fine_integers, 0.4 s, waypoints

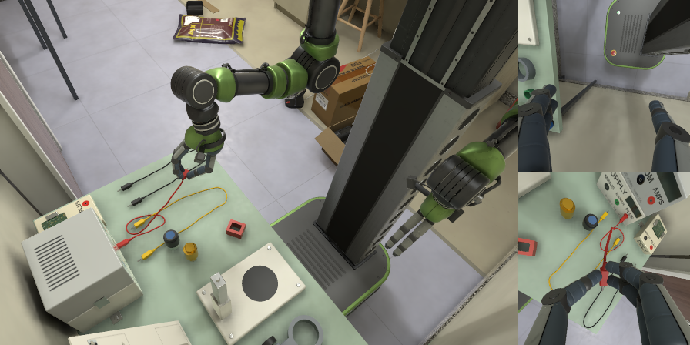R 446 -212 175, 49 -9 -87, 69 -57 45, 4, tips 0 -11 144, 12 11 146, -12 10 147. L 93 221 152, 20 0 -98, -98 0 -20, 126, tips 0 75 145, 12 -74 147, -12 -74 147. Base. Camera 624 283 873, -38 -46 -81, -81 59 4
44608,-21231,17523,24700,12481,5932,432,0,-1070,14422,1151,1103,14619,-1152,1041,14704,9259,22052,15187,-21201,21168,-2155,12610,0,7519,14543,1151,-7409,14653,-1151,-7409,14653,0,0,0

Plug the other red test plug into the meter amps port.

44675,-17218,18432,17596,19786,6795,0,0,1117,13249,1152,-528,13859,-1151,-949,13769,9257,22039,15185,-21188,21167,-2163,12610,0,7520,14542,1152,-7410,14652,-1151,-7410,14652,4,9,0
